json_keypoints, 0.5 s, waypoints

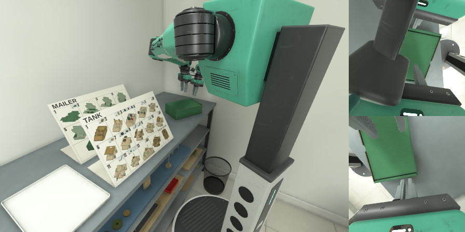R 629 -287 124, -1 22 -98, 100 -7 -2, 9. L 627 -174 176, -1 1 -100, -100 4 1, 35. Base. Camera -300 574 547, 73 -52 -45, -57 -82 3
{"right": {"points": [629.5, -312.6, 240.8, 614.2, -285.6, 124.0, 643.1, -287.6, 123.4]}, "left": {"points": [628.6, -174.8, 296.3, 599.5, -172.9, 176.6, 654.6, -175.2, 175.9]}, "base": [0.0, 0.0, 0.000]}

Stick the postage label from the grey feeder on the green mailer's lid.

{"right": {"points": [483.8, -233.0, 246.0, 505.0, -223.4, 126.7, 541.3, -224.8, 139.2]}, "left": {"points": [637.1, -176.7, 303.1, 626.8, -175.3, 183.1, 647.0, -176.2, 183.1]}}
